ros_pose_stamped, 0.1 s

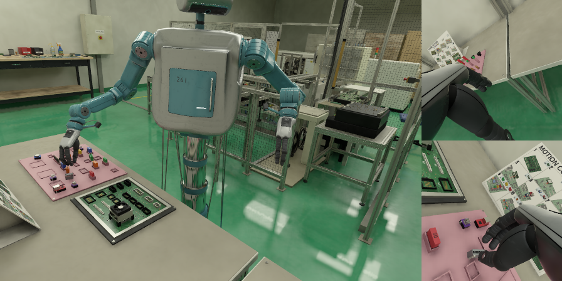R 293 -473 79, 4 1 -100, 100 0 4, 13, tips 15 32 124, 24 61 125, 6 61 125. L 256 376 229, 0 0 -100, -100 0 0, 96, tips 15 12 123, 21 -106 124, 4 -106 125. Base. Camera 1157 281 622, -91 -16 -38, -20 98 6
right_pose: {position: {x: 0.2930, y: -0.4735, z: 0.0788}, orientation: {x: 0.708, y: 0.706, z: 0.016, w: 0.012}}
right_gripper: {position: 0.0133}
right_thumb: {thumb_x: 0.0151, thumb_y: 0.0324, thumb_z: 0.1245}
right_index: {index_x: 0.0239, index_y: 0.0607, index_z: 0.1252}
right_middle: {middle_x: 0.0061, middle_y: 0.0607, middle_z: 0.1251}
left_pose: {position: {x: 0.2564, y: 0.3763, z: 0.2293}, orientation: {x: 0.707, y: -0.707, z: 0.001, w: 0.001}}
left_gripper: {position: 0.0960}
left_thumb: {thumb_x: 0.0151, thumb_y: 0.0120, thumb_z: 0.1231}
left_index: {index_x: 0.0212, index_y: -0.1056, index_z: 0.1242}
left_middle: {middle_x: 0.0041, middle_y: -0.1062, middle_z: 0.1253}
base: {forward: 0.0000, left: 0.0000, turn_left: 0.000}

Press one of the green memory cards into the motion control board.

right_pose: {position: {x: 0.2652, y: -0.5202, z: 0.0758}, orientation: {x: 0.758, y: 0.652, z: 0.012, w: 0.016}}
right_gripper: {position: 0.0134}
right_thumb: {thumb_x: 0.0152, thumb_y: 0.0321, thumb_z: 0.1246}
right_index: {index_x: 0.0241, index_y: 0.0604, index_z: 0.1256}
right_middle: {middle_x: 0.0061, middle_y: 0.0609, middle_z: 0.1252}
left_pose: {position: {x: 0.2565, y: 0.3764, z: 0.2294}, orientation: {x: 0.707, y: -0.707, z: 0.000, w: 0.000}}
base: {forward: -0.0001, left: 0.0000, turn_left: 0.000}
